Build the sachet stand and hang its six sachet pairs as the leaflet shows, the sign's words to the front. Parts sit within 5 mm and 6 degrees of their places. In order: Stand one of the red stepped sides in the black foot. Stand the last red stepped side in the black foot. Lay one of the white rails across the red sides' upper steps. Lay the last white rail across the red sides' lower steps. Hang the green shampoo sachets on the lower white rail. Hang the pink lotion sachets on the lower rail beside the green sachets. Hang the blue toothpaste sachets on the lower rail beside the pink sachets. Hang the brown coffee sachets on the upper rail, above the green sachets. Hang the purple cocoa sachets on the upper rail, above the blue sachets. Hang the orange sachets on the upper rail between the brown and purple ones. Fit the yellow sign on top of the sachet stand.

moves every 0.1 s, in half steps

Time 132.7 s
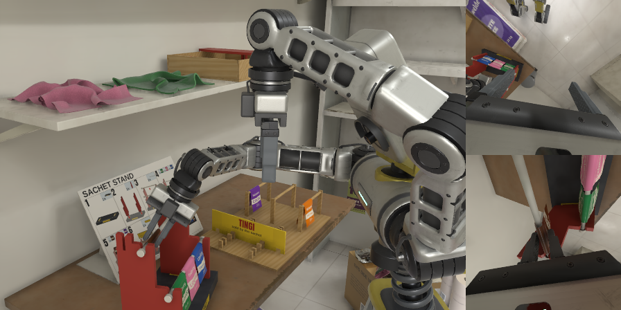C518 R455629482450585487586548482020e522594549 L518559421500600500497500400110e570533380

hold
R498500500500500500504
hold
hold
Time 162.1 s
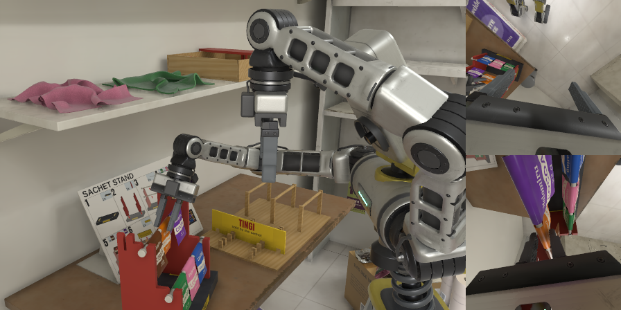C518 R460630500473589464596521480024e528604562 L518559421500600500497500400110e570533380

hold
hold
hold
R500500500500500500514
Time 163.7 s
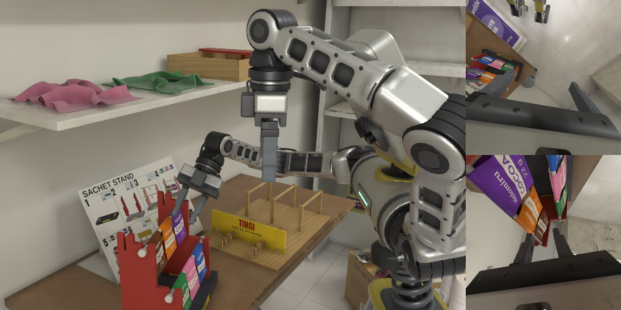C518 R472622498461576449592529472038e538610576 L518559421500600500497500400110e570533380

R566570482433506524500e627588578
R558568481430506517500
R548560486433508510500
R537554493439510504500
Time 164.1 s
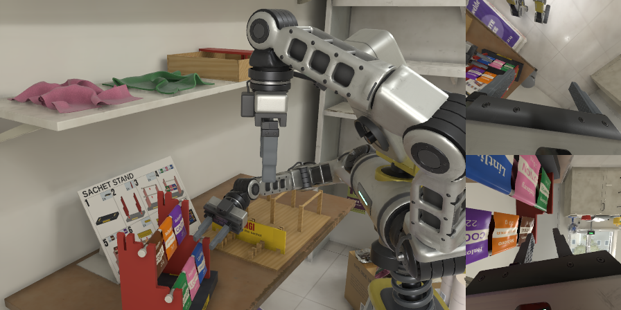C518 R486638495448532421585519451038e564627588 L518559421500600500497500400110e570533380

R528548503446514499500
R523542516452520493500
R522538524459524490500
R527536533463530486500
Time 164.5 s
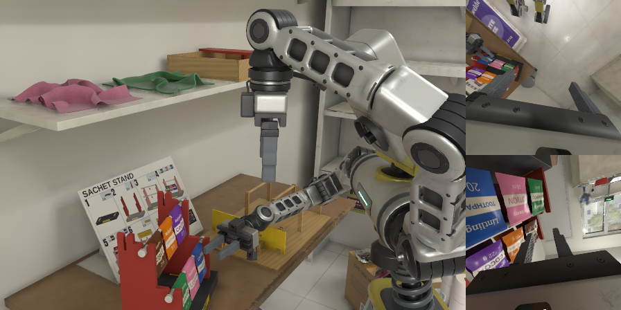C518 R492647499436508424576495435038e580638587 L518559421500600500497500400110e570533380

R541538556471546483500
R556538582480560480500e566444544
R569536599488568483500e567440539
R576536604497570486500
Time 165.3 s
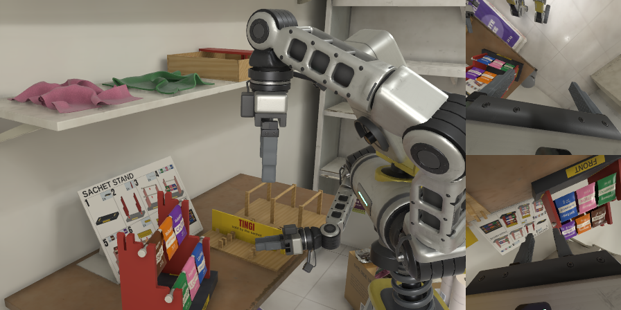C518 R522662538401515501496483402038e608624595 L518559421500600500497500400110e570533380

R597530602518556506500
R597530600519554510500
R594528593519550510500
R584526584517542510500
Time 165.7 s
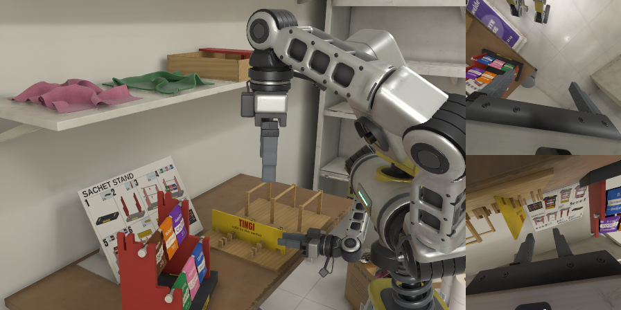C518 R545669562411507545455496411038e619624592 L518559421500600500497500400110e570533380

R562520566515530509500
R540514546511520507500
R518508522506510505500
hold
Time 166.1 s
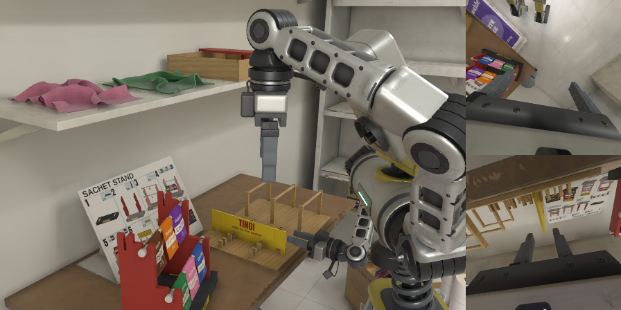C518 R553671570417499555445500417038e623625590 L518559421500600500497500400110e570533380

R500500500
hold
hold
hold
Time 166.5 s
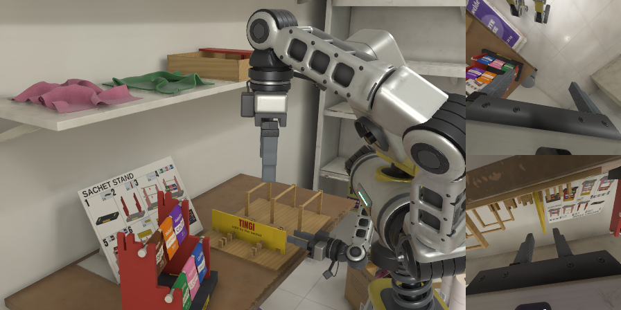C518 R553671570417499555445500417038e623625590 L518559421500600500497500400110e570533380

R477502514500500500497
R455502530
R442500539
R438498542
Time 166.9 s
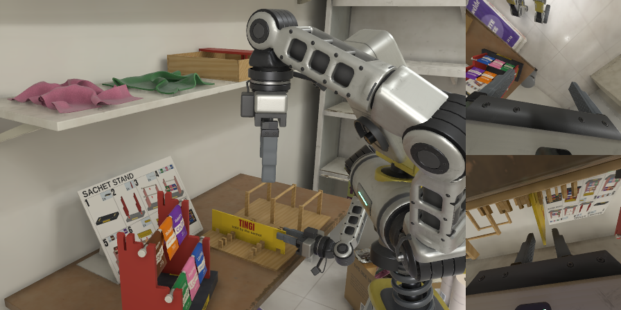C518 R543671577417499556444500417035e619625592 L518559421500600500497500400110e570533380

R444498537
R457500528
R476500516
hold
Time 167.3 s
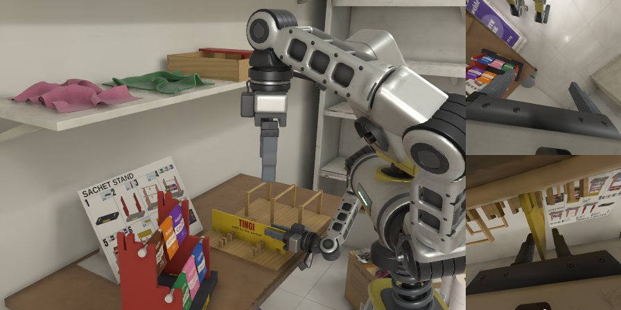C518 R535671582417499556444500417035e615624593 L518559421500600500497500400110e570533380

hold
hold
R500500500
hold
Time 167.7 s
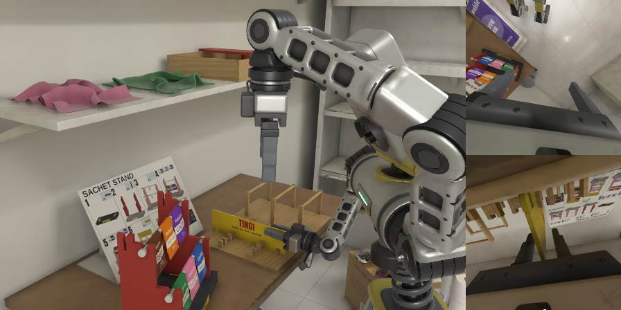C518 R535671582417499556444500417035e615624593 L518559421500600500497500400110e570533380

R500500500500502500465
hold
hold
hold
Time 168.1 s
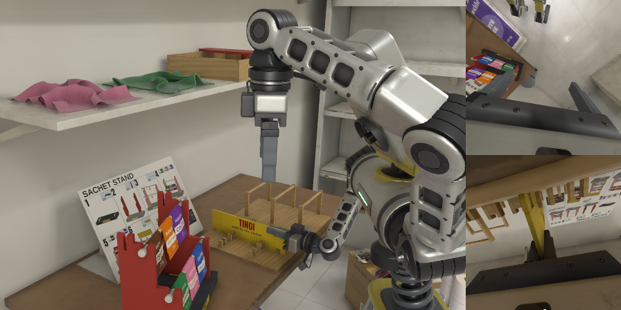C518 R535671582417499556444500417005e615624593 L518559421500600500497500400110e570533380

R500496500
R500474500
R498452498500498500500
R490448495498496502500e472456523
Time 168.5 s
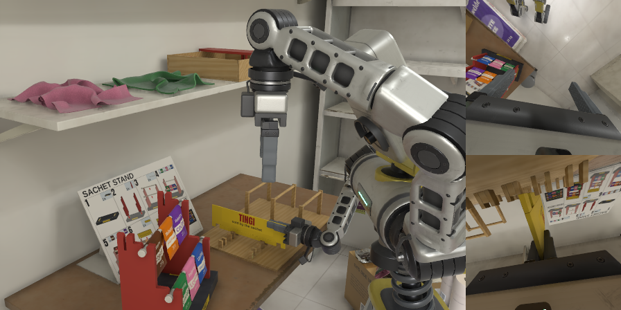C518 R535665582417500556444500417005e613619596 L518559421500600500497500400110e570533380

R477452492497492508500e470466519
R450450481492480521500e473478513
R425442469489468531500
R411432459490456539500
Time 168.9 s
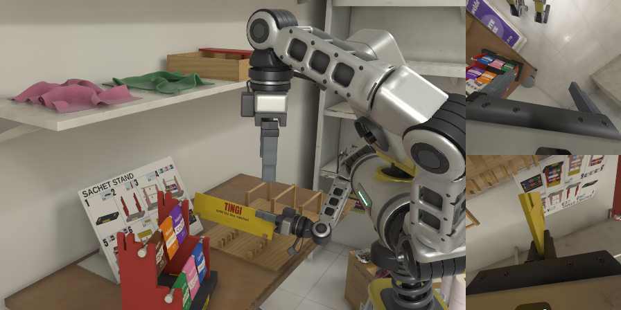C518 R522653577409488540462486409005e607614599 L518559421500600500497500400110e570533380

R410426453494448546500
R420422452498444546500
R434422452504442547500
R448420451510442545500
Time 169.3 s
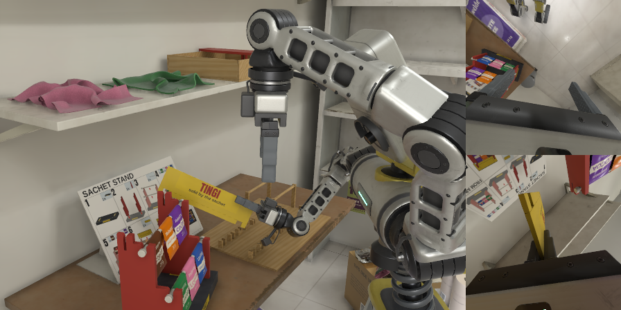C518 R505635566410456500510480402005e602616599 L518559421500600500497500400110e570533380

R458420452516444544500
R466420453522446542500
R475422451526446539500
R479422448533446533500
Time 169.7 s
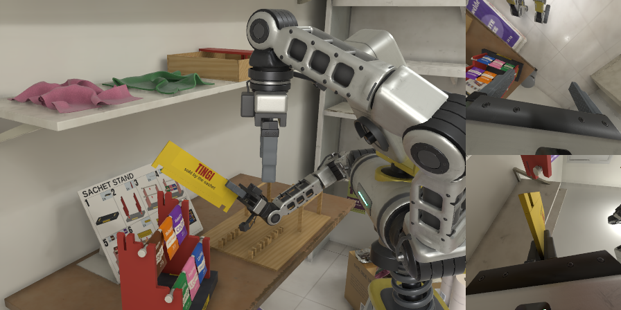C518 R498618555437435457552506415005e595620598 L518559421500600500497500400110e570533380

R481422446538446528500
R477424444543446516500
R471430443546446506500e434496494
R453438443545452490500e419510482
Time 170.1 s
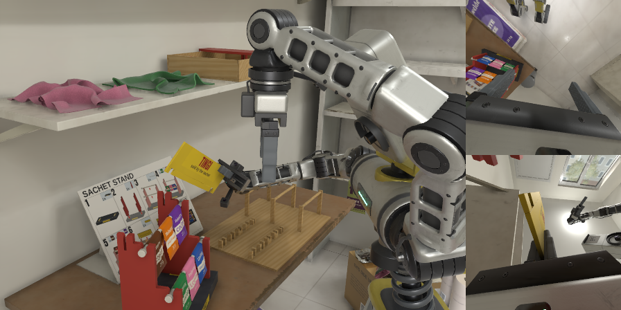C518 R492602543470451418579535450005e582619598 L518559421500600500497500400110e570533380

R435448444542458476500e399514468
R415460446537468465500e380508452
R395474446534478455500e367494437
R384488451529488453500e372468431
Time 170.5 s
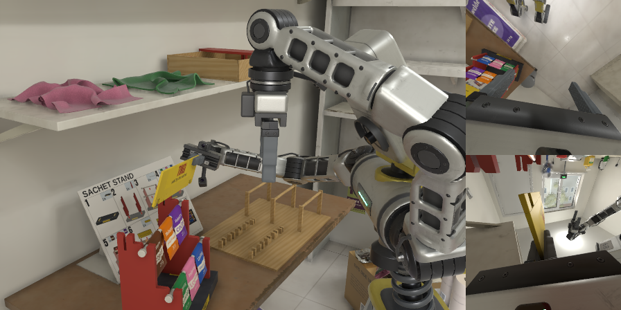C518 R472594531482484403596520478005e556620587 L518559421500600500497500400110e570533380

R386500457522496456500e384450429
R409510469515500465500
R436518480510504477500
R465516491505504488500
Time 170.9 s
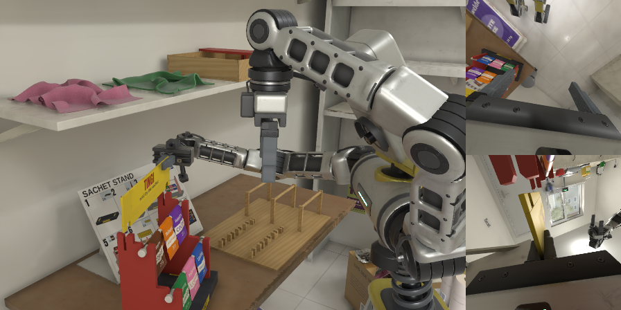C518 R454597524480499402598500480005e537610574 L518559420500600500497500400110e570533380

hold
R498502500500500500500
R500500500
hold
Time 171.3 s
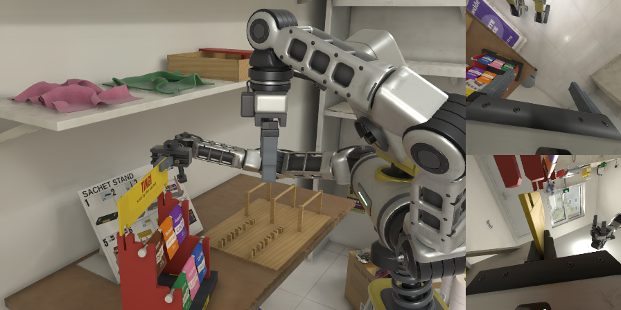C518 R453597524480500402598500480005e536610572 L518559421500600500497500400110e570533380

hold
R500502500498500500500
R500506498
R500518498
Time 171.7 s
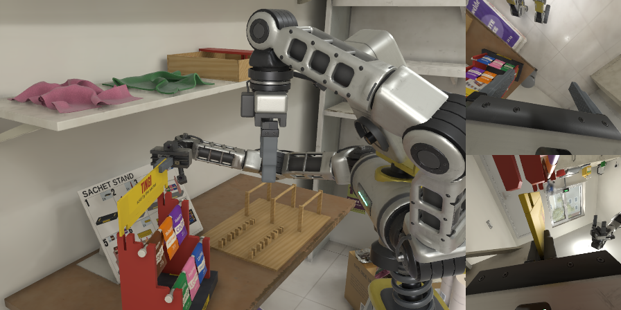C518 R453598524480499402598500480005e536610572 L518559421500600500497500400110e570533380

R500528498
R500534500
R500534500
R500536500
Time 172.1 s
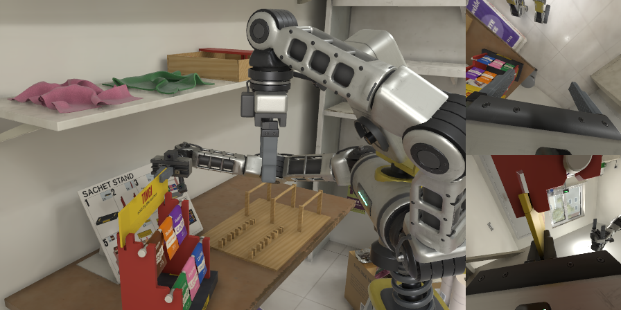C518 R454606524480499402598500480005e536613572 L518559421500600500497500400110e570533380

R500536500
R500536500
R500532500
R500520500
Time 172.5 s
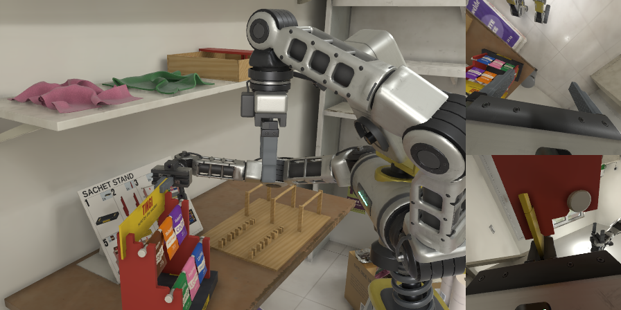C518 R454612524480499402598500480005e537616571 L518559421500600500497500400110e570533380

R500508500
hold
hold
hold
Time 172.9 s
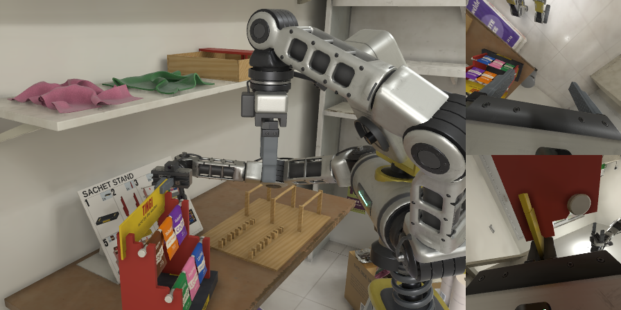C518 R454613524480499402598500480005e537617571 L518559421500600500497500400110e570533380

hold
hold
hold
hold
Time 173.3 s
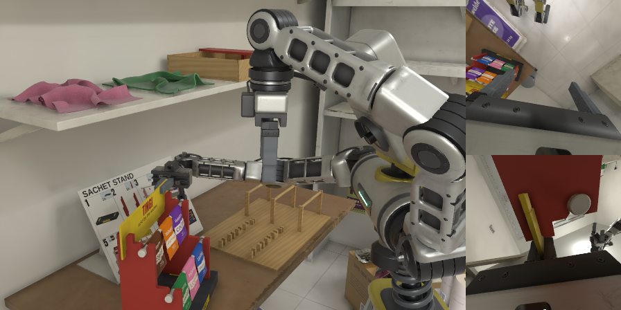C518 R454613524480499402598500480005e537616571 L518559421500600500497500400110e570533380

hold
hold
hold
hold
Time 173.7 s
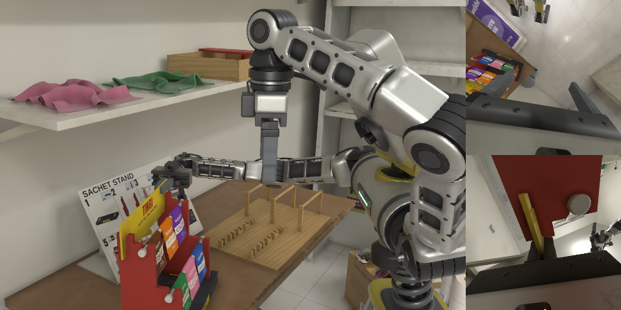C518 R454613524480499402598500480005e537616571 L518559421500600500497500400110e570533380

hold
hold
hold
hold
